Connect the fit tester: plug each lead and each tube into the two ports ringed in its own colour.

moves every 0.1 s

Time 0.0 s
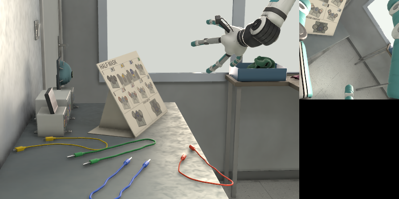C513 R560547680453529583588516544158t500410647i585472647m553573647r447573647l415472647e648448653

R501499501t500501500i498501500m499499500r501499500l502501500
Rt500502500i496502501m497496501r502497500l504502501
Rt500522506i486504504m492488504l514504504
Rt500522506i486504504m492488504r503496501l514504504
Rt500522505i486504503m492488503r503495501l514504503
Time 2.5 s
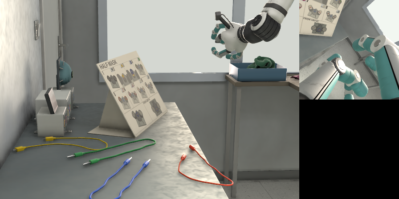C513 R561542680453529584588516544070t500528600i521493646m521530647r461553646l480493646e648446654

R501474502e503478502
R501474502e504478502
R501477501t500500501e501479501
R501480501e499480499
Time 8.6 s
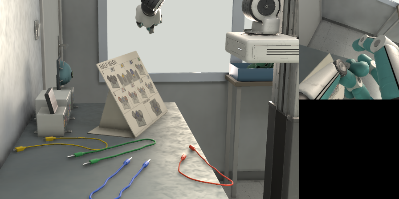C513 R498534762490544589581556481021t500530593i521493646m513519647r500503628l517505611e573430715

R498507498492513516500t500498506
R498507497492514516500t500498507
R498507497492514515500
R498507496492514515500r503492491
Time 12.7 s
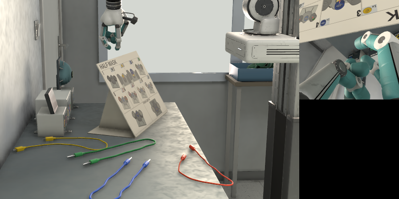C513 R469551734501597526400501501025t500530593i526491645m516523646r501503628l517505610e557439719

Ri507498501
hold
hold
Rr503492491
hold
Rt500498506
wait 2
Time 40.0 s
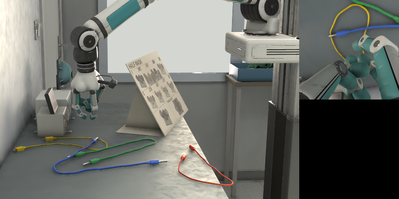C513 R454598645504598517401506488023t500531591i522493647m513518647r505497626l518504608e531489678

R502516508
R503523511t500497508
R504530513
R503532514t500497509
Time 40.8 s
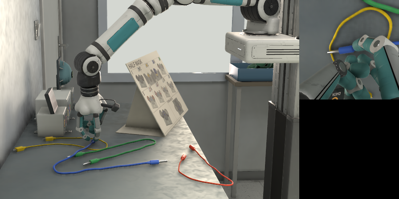C513 R455619653504598517401506488024t500531592i522493647m513518647r506497626l518503607e528498680

R501509504
R501507503
R501504502
Rt500497508
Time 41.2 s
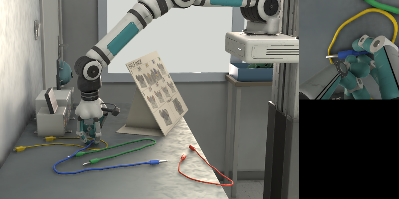C513 R456622653503598517401506488024t500531591i521493647m513518647r506497626l518504608e528501680

hold
Ri500500499
Rt500497509i494502500m497495500
hold
Rm497495500
Ri493502499m496495499
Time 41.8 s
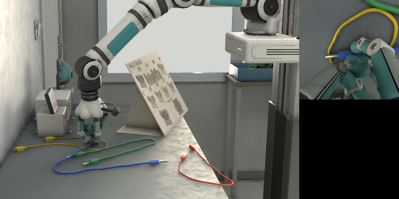C513 R456622653503598517401506488021t500531592i517494647m511515647r506497626l518503607e528501680

Ri493502499m496495499
Ri494503499m497495500
Ri493505497m498494499
Rt500497508i493506497m499491498
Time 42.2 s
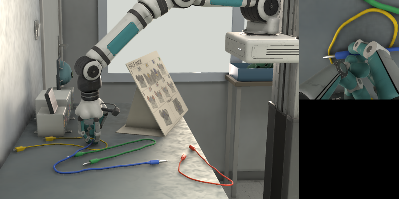C513 R456622653503598517401506488018t500531591i513494648m507513648r506497626l518503608e528501680

hold
Ri495506497m501493498
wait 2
R501498501
R501496501
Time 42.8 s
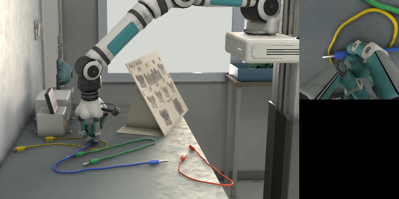C513 R456622653503598517401506488017t500530591i511494648m505511648r506497626l518503607e528500680

R501492502
R501488504500499500500
R499481510499495500500
R497476517499490499500
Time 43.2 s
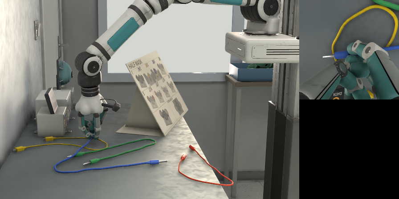C513 R455618655503598517401506485017t500530590i511494648m505511648r506497626l518503607e528496681

R493474528500483499500
R491475537500477498500
R489475542500474498500
R489474543500472498500
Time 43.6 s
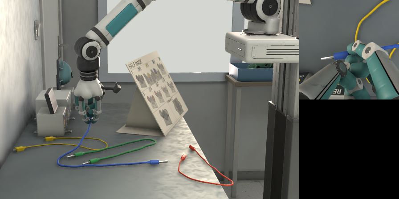C513 R451607669500599517411508455017t500530591i511494648m505512648r506497626l518503607e528484689

R489474544501472497500
R489474543501472497500
R490477542501472498500
R492481542502472499500
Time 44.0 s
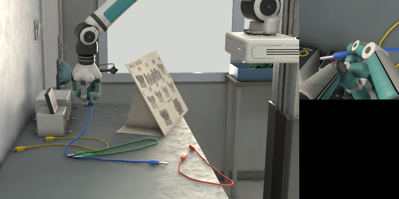C513 R447598685497599517433511426017t500530591i511494648m505512648r506497626l518503607e529475699

R495488542502471500500
R497495541501471501500
R500503541501472501500
R503510540501472502500
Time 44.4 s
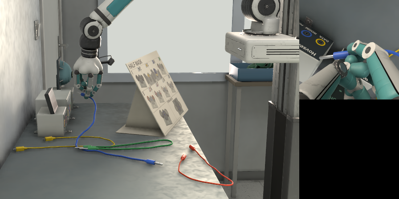C513 R444595705489598515475512404017t500530591i511494648m505512648r506497626l518503607e530469708

R505517539500472503500
R506520539500472504500
R505523538499473504500
R503524536499475503500
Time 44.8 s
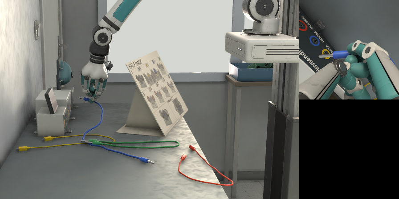C513 R445603721479597508515511402017t500530591i511494648m505512648r506497626l518503607e529468718

R497523529499479502500
R493521521499484502500
R491515512500490502500
R493509505500496501500
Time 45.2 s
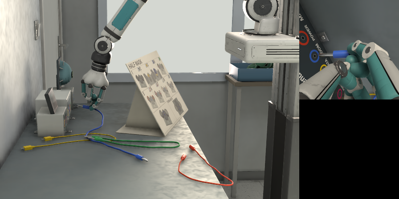C513 R443612730476597501536511407017t500530590i511494648m505512648r506497626l518503607e526475725

R496503501
hold
hold
hold
hold
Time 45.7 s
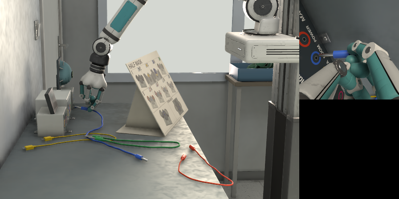C513 R441614730475597501538511408017t500530591i511494648m505512648r506497626l518503607e525477725

R501499500500499500500
hold
hold
hold
R500499500500499499500
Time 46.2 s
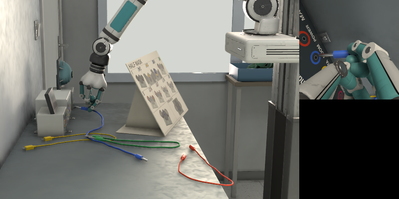C513 R441614730475597501539511408017t500530590i511494648m505512648r506497626l518503607e525477725

R499499500500497498500
R498500500500494496500
R498500500501492494500
R497499500502492493500
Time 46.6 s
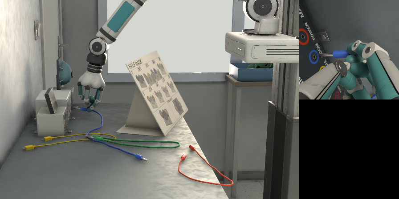C513 R441614730481598500546509412017t500530591i511494648m505512648r506497626l518503607e524479725

R496499499502492493500
R495499499501494495500
R494499500500496497500
R496499500
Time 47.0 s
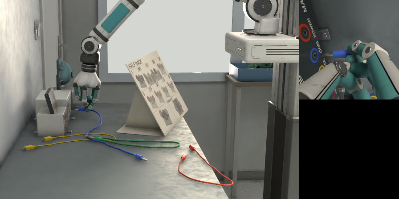C513 R438614730489599500555506416017t500530591i511494648m505512648r506497626l518503607e522484725

hold
hold
hold
hold
R500498501
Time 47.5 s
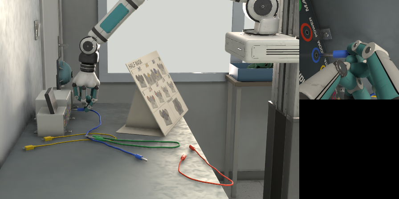C513 R438614729489599500555506417017t500530591i511494648m505512648r506497626l518503607e522485725

hold
R499498500
R497499500
R495499500
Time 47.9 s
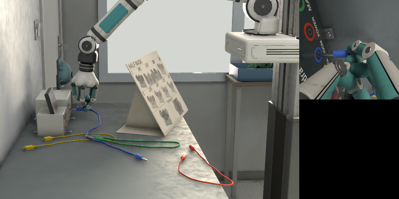C513 R436614729489599500555506417017t500530591i511494648m505512648r506497626l518503607e522485725

R494499500
R494498500
R496498500
hold
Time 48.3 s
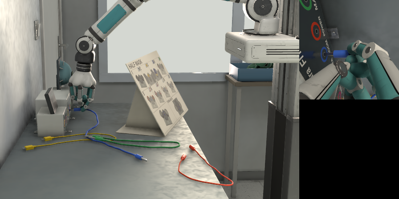C513 R434614729489599500555506417017t500530591i511494648m505512648r506497626l518503607e521488725

hold
R501500501
R501501501
R501502501
hold
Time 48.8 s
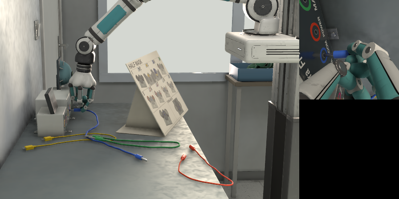C513 R434614729489599500555506417017t500530591i511494648m505512648r506497626l518503607e521488725

R501500500
hold
hold
R501499501
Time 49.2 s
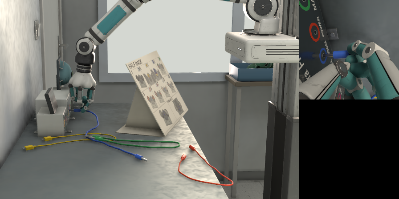C513 R434615729489599500555506417017t500530590i511494648m505512648r506497626l518503607e521488725

hold
R501498501500500502500
R500498501499501504500
R500497501498501506500
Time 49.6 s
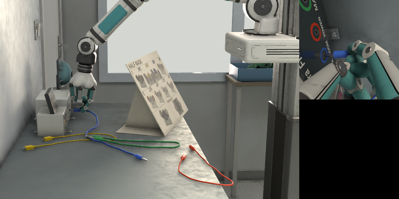C513 R434614729485599499554507416018t500530591i511494648m505512648r506497626l518503607e521487725

R499496501498501509500
R499496501497501512500
R499497501496502514500
R499497501496502514500
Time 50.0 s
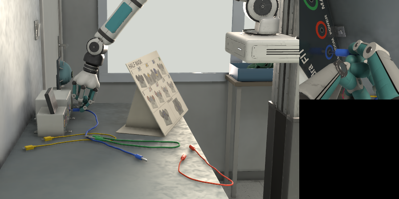C513 R433613729471596496551512415018t500530591i513495648m506513648r506497626l518503607e524481726

R499498501497502513500
R498498501498501510500
R496497502499501506500
R492495501
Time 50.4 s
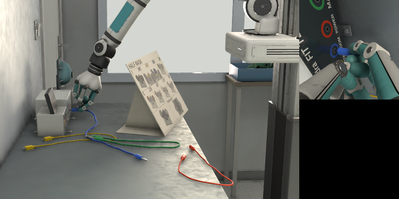C513 R432613729457590494547516413019t500531591i513495648m508514649r506497626l518503607e525479727

R488494500500500502500
R487494499
R486494499t500498509i490502495r502491490
R488497500i492501496m496490495
